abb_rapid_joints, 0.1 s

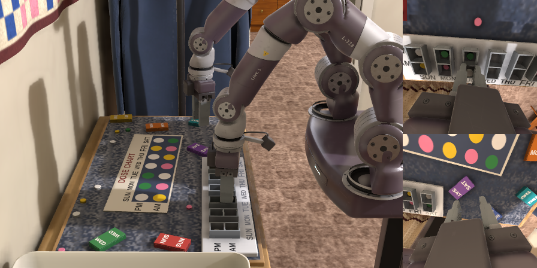R joints 4 14 20 104 0 42 -25, 425 -217 888, 1 0 -100, 35 -94 0, 41. L joints -15 6 34 109 0 30 8, 366 111 837, 1 0 -100, -12 -99 0, 16. Torso joints 599. Base. Camera 430 1117 1466, 0 -90 -43, -100 0 0
T_ROB_R: MoveAbsJ [4.3,14.1,19.8,103.9,-0.1,41.7,-24.9], vmax, fine, tool0;
T_ROB_R: g_MoveTo 40.5;
T_ROB_L: MoveAbsJ [-14.5,6.4,34.2,109.4,-0.5,29.5,7.8], vmax, fine, tool0;
T_ROB_L: g_MoveTo 16.4;
Set_torso [599.4];
Set_base [0.0,0.0,0.0];

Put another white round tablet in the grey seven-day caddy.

T_ROB_L: MoveAbsJ [-14.5,6.6,34.1,109.3,-0.5,29.6,7.8], vmax, fine, tool0;
T_ROB_L: g_MoveTo 14.3;
Set_base [0.0,0.1,0.0];
